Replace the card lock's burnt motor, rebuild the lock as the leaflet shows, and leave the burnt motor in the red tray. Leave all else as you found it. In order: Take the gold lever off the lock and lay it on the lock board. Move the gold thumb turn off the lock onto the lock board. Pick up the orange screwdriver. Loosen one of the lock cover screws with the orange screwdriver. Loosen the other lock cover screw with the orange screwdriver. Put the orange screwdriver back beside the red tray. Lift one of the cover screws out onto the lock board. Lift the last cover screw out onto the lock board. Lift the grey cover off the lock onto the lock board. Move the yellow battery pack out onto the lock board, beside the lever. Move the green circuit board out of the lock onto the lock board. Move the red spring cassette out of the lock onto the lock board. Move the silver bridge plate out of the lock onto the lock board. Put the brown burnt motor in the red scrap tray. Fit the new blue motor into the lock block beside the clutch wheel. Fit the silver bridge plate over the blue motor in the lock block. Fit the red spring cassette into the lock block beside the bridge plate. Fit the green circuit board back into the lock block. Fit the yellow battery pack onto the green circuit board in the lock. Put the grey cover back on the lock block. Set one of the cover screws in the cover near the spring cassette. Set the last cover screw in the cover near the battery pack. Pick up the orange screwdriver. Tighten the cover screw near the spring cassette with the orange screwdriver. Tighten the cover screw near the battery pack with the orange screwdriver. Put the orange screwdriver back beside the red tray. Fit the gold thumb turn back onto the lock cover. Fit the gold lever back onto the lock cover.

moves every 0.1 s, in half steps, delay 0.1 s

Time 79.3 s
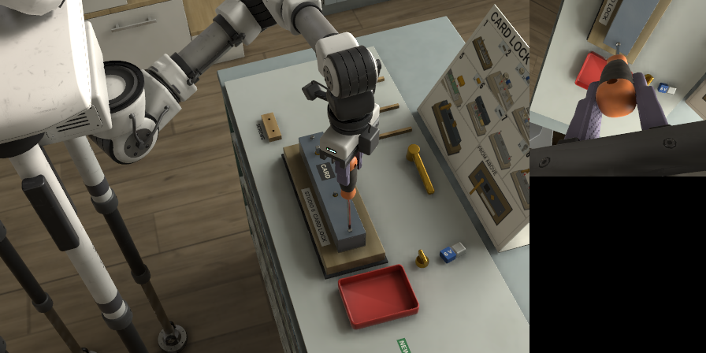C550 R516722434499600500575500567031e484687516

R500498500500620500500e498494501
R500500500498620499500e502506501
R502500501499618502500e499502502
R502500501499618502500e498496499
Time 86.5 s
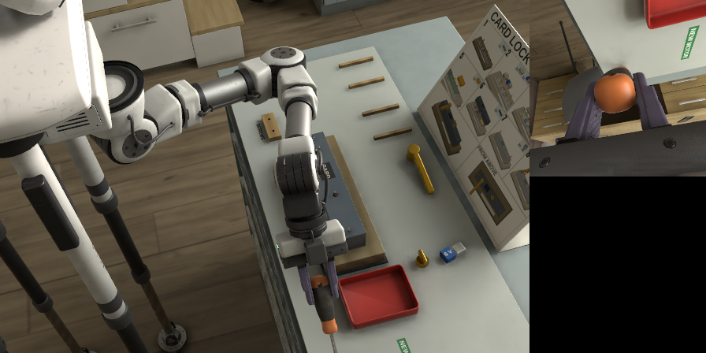C550 R501760396512585449597500523032e489733514

R493540531528500506500
R494540529528500506500
R494542528529500506500
R495542526529500506500
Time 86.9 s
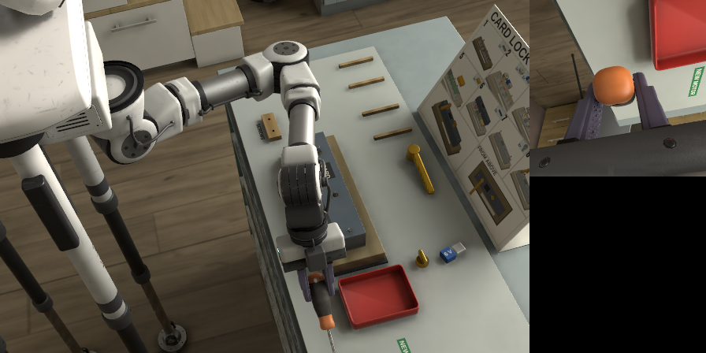C550 R500769403507595468597500522032e492727511

R495542524528500506500e516492473
R494542521528500506500e516496471
R495542519528500506500e517494467
R496538515526500505500e517492467
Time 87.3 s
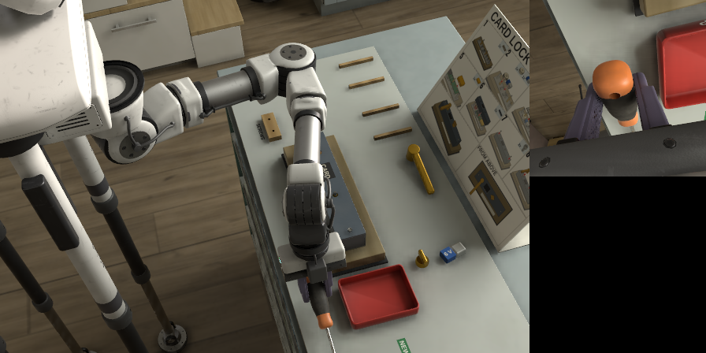C550 R499778408503599487597500523032e495726506

R499532512519500505500e513492475
R500524508515500504500
R500518506514500502500
R499512504510500501500
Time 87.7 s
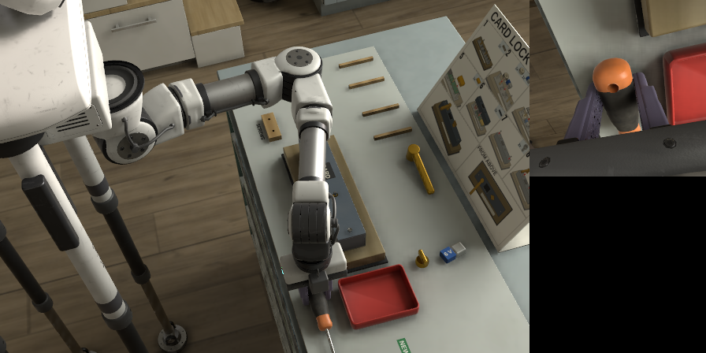C550 R498783409500600497597500522032e497725502

R499508502
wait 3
R500500500502500501517
hold
hold
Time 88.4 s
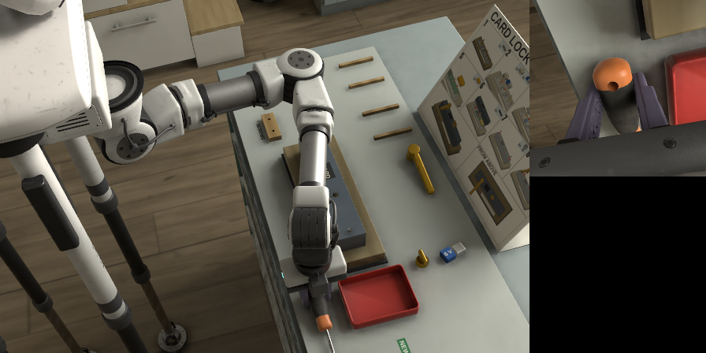C550 R498784410500600499597500522031e498725501

hold
hold
hold
hold
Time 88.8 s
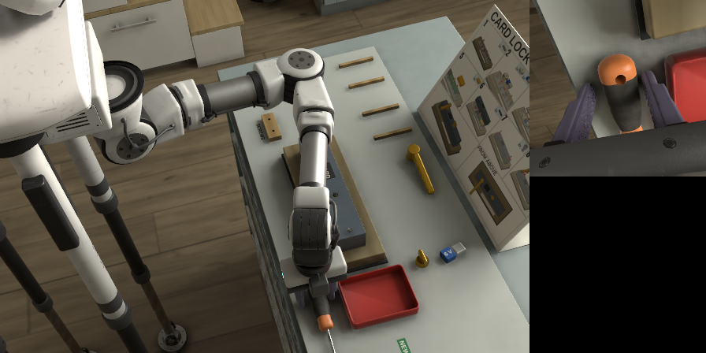C550 R498784410500600500597500522048e498725500

hold
R500466500
R503434505500508500492
R515428519500540500500
R527442537499576502483e486472536
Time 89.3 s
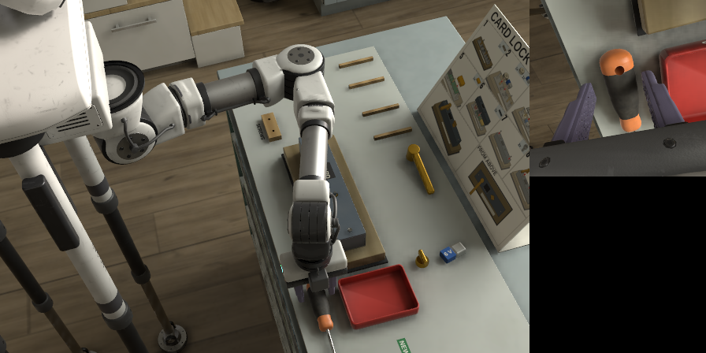C550 R499775410500600500599500517048e497719502

R537456548499596502500e480486540
R540466551500606500490e480490542
R540468551500610500500e479490540
R537472552500610500500e479494538
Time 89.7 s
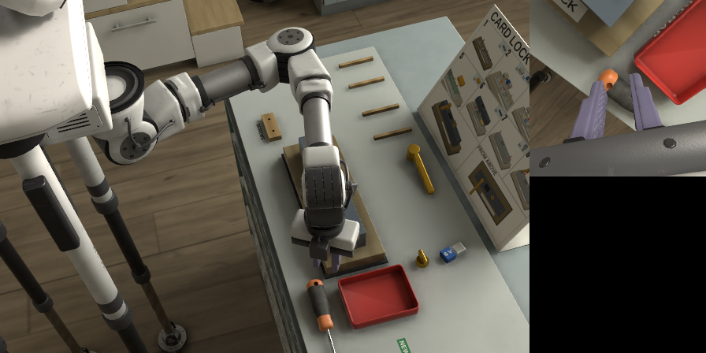C550 R506766421500600500585500448023e493716511

R537474552500608500500e480498534
R536476550502606501500
R532480542502590501500
R524486532500568500500e487486517
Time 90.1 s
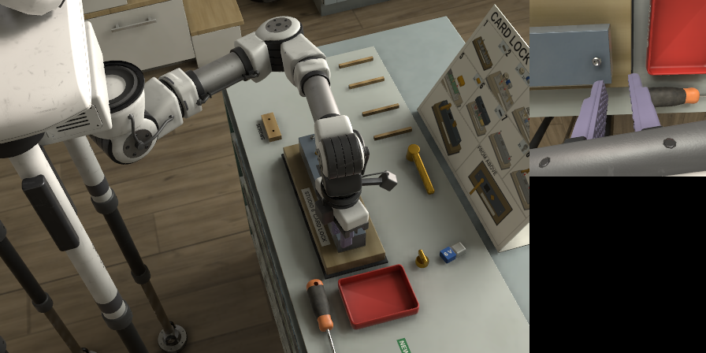C550 R514760431500600500524500403023e489715518

R512494516500538500500e493486509
R505498505e497488503
hold
hold
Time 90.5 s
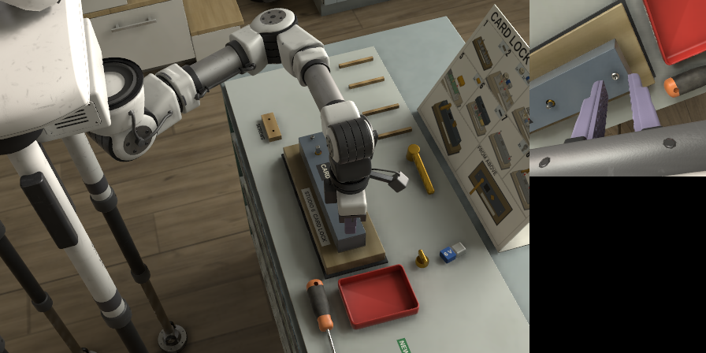C550 R516760434500600500501500400023e487713519

hold
hold
R501516502
R503530505
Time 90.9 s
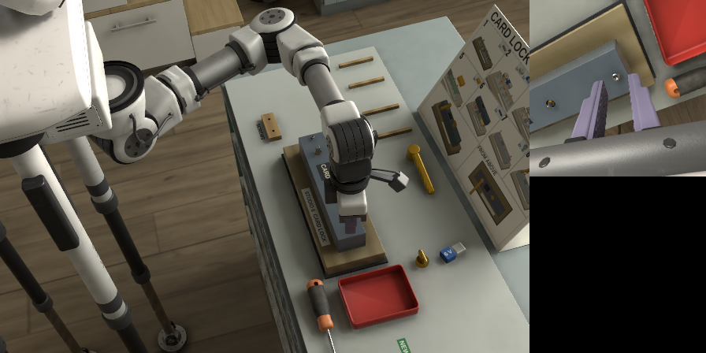C550 R517759434500600500501500400023e487714519

R501530502
R500520500
R498510499
R500504500
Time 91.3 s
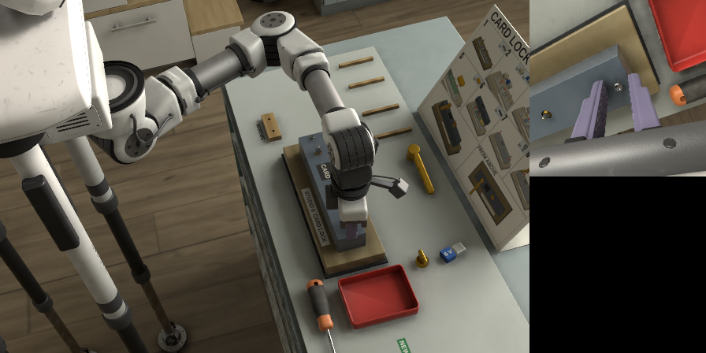C550 R517765435500600500501500400023e487716520

hold
R500500500500500500477
hold
R500500500
hold
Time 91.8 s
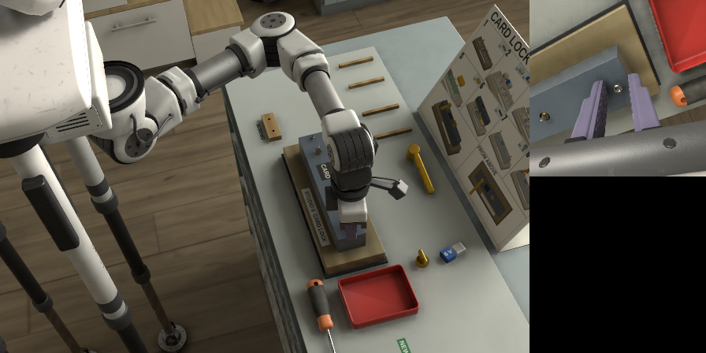C550 R517765435500600500501500400016e487716520

hold
hold
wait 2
R500500500500456500500
R500500500500412500500
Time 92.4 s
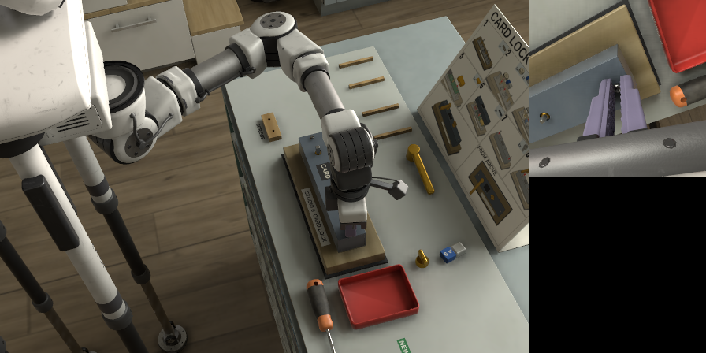C550 R517765435500600500504500400008e487716520

R500498500500394500500
R500498500501392498500
R500498500501390498500e500500500
R500498500500392500500
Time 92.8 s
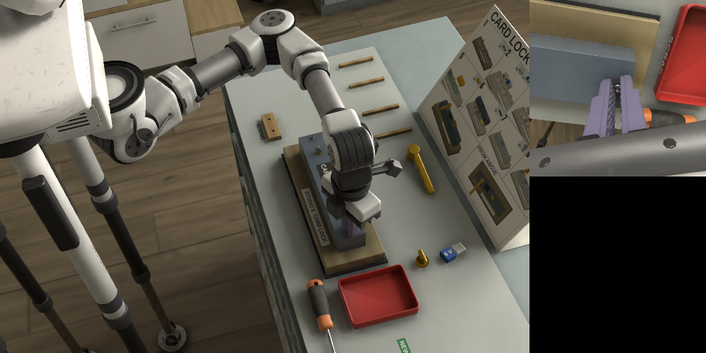C550 R517765435500600500573500432008e487715520

R500498500500392500500
R500496500501392498500
R500496500501390498500
R500496500501390498500
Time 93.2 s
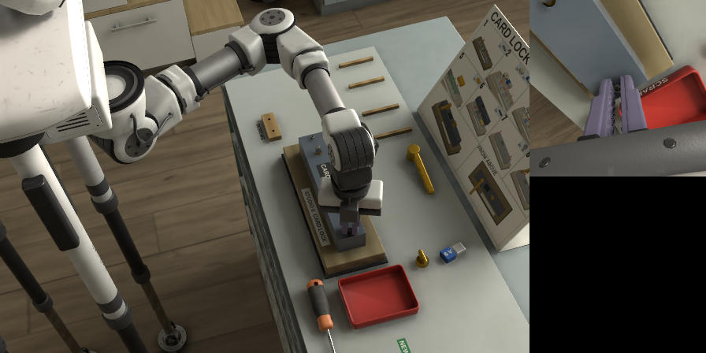C550 R517765435499600500600501505008e487713520

R500496500501392498500
R500496500501392498500
R498498499500392500500
R498498499500392500500e501496498
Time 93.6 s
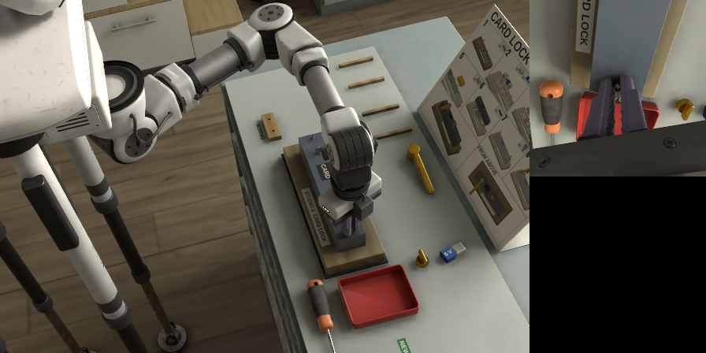C550 R517764435500600500566500575008e487710520

R500500500500392500500
R500500500501392498500
R500500500501390498500
R500498500500398500500
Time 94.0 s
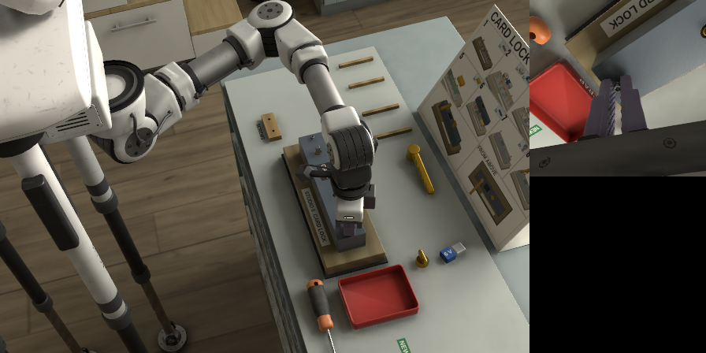C550 R517764435500600500502500600008e486709520

R500498500500436500500
hold
R500502500500496500500
hold
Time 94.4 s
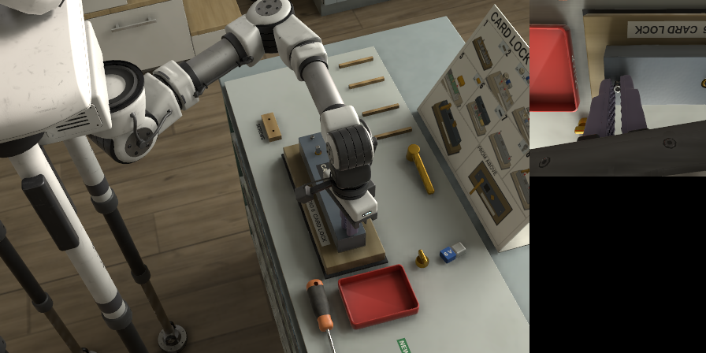C550 R516764435500600500455500589008e486707520

R500500500
R500496500
R499480502500502500500
R495464509500506500500
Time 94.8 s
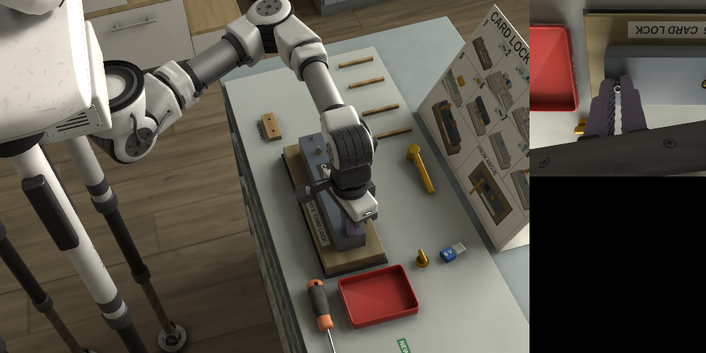C550 R517764435500600500455500589008e486707520

R485468533500520500500
R474482561500536500500
R464496583499550502500e437516568
R458502596499558502500e420526579
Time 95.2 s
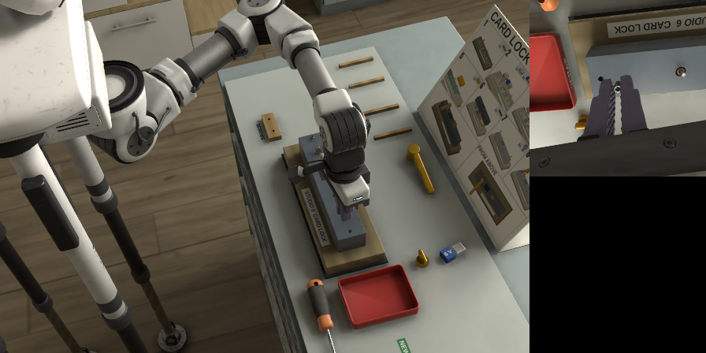C550 R513758444500600500473500596008e477706530

R457506602499562502500e410530577
R454506604502562501500
R455508602502562501500
R455508602499564502500
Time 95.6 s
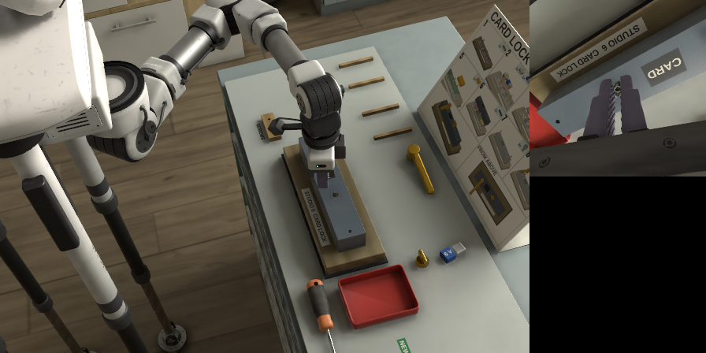C550 R503759466500600500518500598008e456712546

R457508602499564502500
R457510602500562500500e377512540
R457516602502562501500e375494529
R457522600502562501500
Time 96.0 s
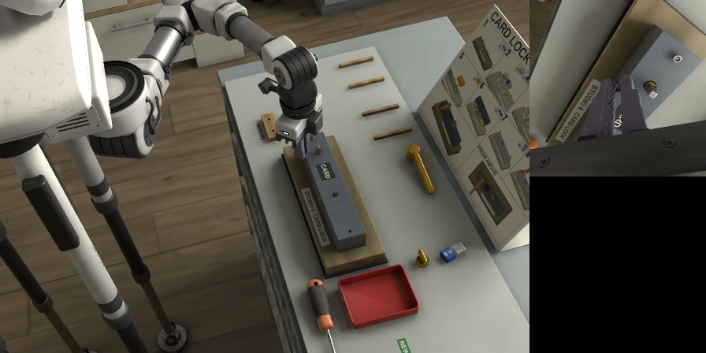C550 R495761485500600499555500583008e436715553

R458530598499562502500
R458534598499560502500
R459534594500558500500
R464534585500554500500
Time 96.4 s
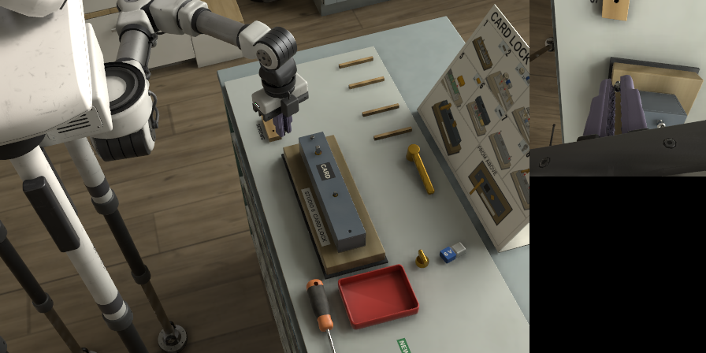C550 R485768509500600500588500547008e405720556

R474540561500538500500
R486542536502522501500
R494526513502510501500
hold
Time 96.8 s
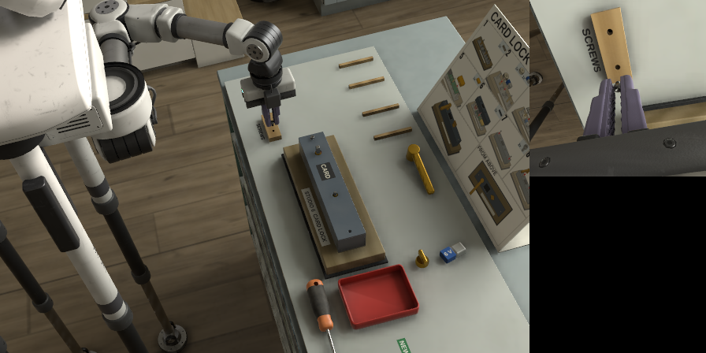C550 R480776521500600500597500524008e396724554

R500500500
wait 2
R499502502
R501506504
R501508502
